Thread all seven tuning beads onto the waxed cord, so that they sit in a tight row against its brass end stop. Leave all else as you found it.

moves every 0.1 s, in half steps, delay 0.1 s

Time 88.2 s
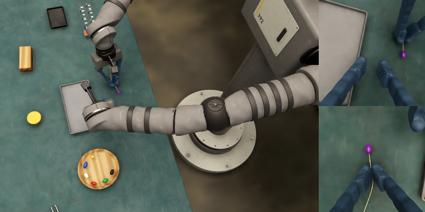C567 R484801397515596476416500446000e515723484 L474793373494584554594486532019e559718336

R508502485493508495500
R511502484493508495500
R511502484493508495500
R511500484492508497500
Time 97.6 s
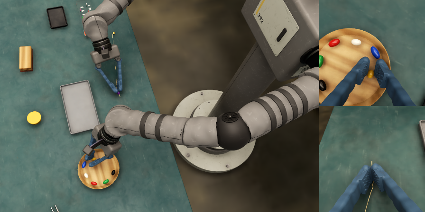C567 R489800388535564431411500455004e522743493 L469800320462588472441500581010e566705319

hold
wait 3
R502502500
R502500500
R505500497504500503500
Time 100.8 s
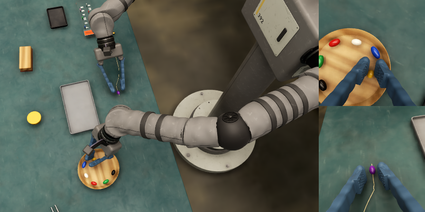C567 R489800389527563427406500466008e525744499 L469800320462588472441500581010e566705319

R500506500
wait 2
R500504498502496500500
R501500494502490500500
R501500492502486500500
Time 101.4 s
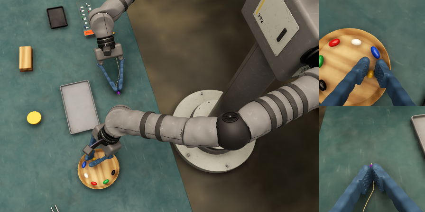C567 R489800389527564428406500465000e524744498 L469800320462588472441500581010e566705319

R502500488500484500500
hold
hold
hold
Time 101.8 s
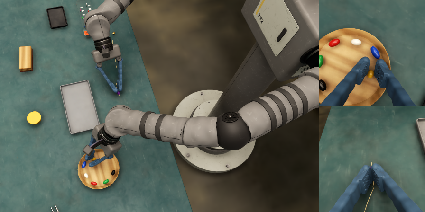C567 R489800388533564430409500458000e523743494 L469800319462588472441500581010e566704319

hold
R500500500500500500528
hold
hold
hold
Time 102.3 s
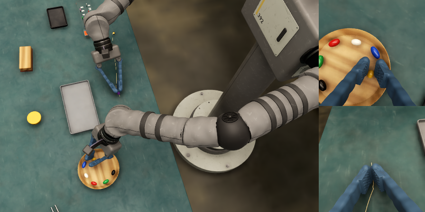C567 R489800388533564430409500458014e523743494 L469800320462588472441500581010e566704319

hold
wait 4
R504502501
R504500499502500500500
R505500495506500503500
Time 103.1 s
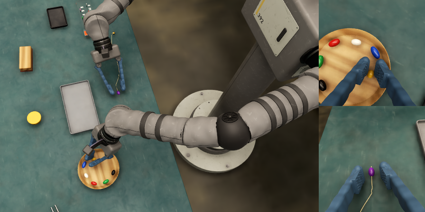C567 R489800388533564430409500458027e523743494 L469800320462588472441500581010e566705319

R506498489513500506500
R509500481521500509500
R510500475526500512500
R512500474532500515500
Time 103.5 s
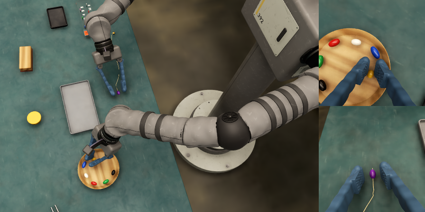C567 R490800386530570436409500458028e521740492 L469800319462588472441500581010e566705319

R512500476532500515500
R509500479528500515500
R507502483520500511500
hold
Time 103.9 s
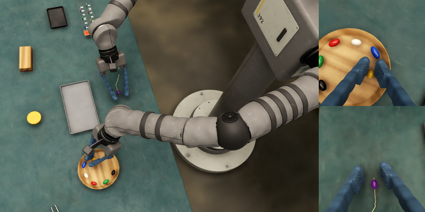C567 R492800382524582449409500458028e518734486 L469800319462588472441500581010e566705319

hold
hold
hold
R497502506500500500494
R494504513
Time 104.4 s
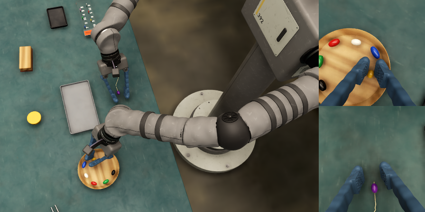C567 R492800381522585451409499458028e518733485 L469800320462588472441500581010e566705319

R491506519
R491506519
hold
hold
